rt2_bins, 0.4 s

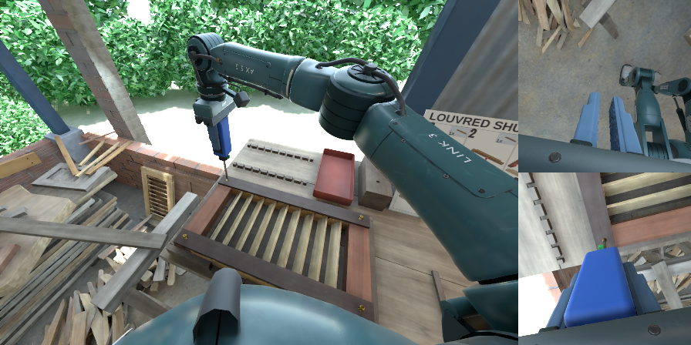R 563 25 199, 0 1 -100, -86 51 1, 42. L 257 385 206, 0 -1 -100, 0 -100 1, 13. Base. Head -9 43. Camera 109 -13 489, 72 -11 -68, -15 -99 0

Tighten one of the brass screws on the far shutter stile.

0 128 128 127 128 128 128 181 128 128 128 128 128 128 225 128 128 128 128 128
